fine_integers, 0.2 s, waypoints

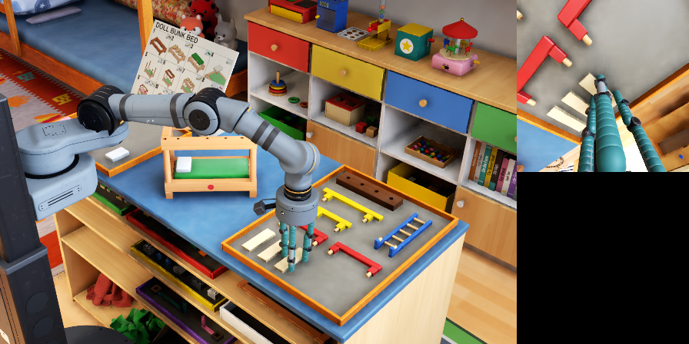R 393 -526 21, -1 0 -100, -1 -100 0, 43. Base. Camera -576 -1314 1106, 61 57 -55, 69 -73 1
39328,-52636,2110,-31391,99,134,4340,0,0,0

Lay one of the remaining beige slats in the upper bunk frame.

39294,-52603,2761,-31388,119,135,3388,0,-8,0
